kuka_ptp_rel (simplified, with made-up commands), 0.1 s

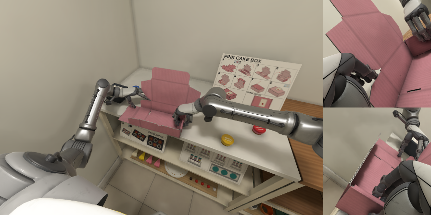R joints 75 30 -79 100 85 -44 -11, 564 118 908, 0 4 -100, -4 100 4, 15, tips 16 35 133, 25 65 134, 6 68 134, -11 71 130. L joints 16 35 20 94 88 -81 -51, 624 403 907, 29 -43 -85, -53 67 -52, 100, tips 9 6 133, 25 -109 136, 6 -113 136, -11 -113 131. Torso joints 731. Base. Head 25 43. Camera 127 35 1435, 66 30 -69, 42 -91 0

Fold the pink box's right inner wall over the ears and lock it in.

R: PTP_REL {A1 0.10, A2 -0.11, A3 -0.08, A4 -0.06, A5 -0.19, A6 -0.15, A7 0.15}
R: GRIP(0.9)
R: SET_thumb({thumb_x 0.5, thumb_y 1.3, thumb_z -0.9})
L: GRIP(101.9)
